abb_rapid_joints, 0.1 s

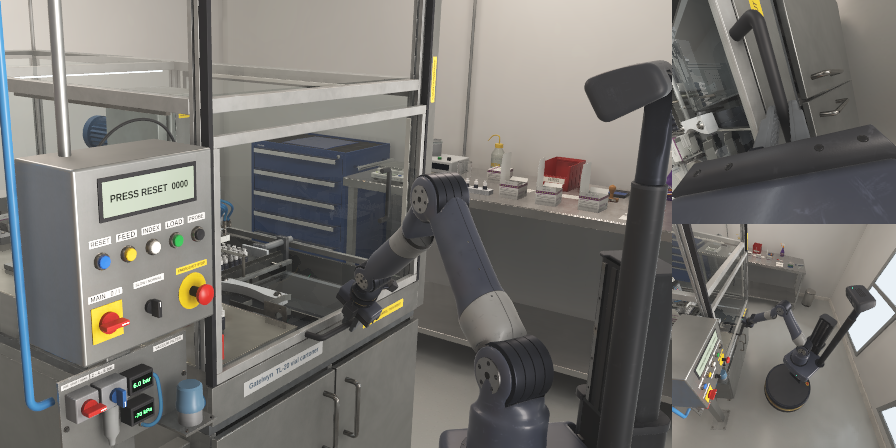R joints 72 49 81 -20 15 -93, 240 -601 907, 11 -59 -80, -61 60 -52, 16. Torso joints 504. Camera 604 1168 1656, -17 -95 -26, -98 17 3
MoveAbsJ [71.6,48.6,80.9,-20.2,14.6,-93.1], vmax, fine, tool0;
g_MoveTo 15.9;
Set_torso [503.6];

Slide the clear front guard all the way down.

MoveAbsJ [71.6,50.0,81.4,-21.0,14.7,-93.0], vmax, fine, tool0;
g_MoveTo 0.4;
Set_torso [502.6];
